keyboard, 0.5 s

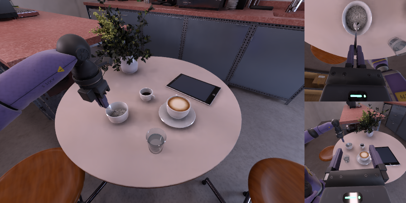R 232 49 159, -77 7 64, 63 -5 77, 68. L -159 279 291, 5 99 10, 93 -1 -37, 6. Camera 406, 0 68 73, 100 0 0

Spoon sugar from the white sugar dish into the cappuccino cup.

L> d2 r9 w4 k8 j4 x6
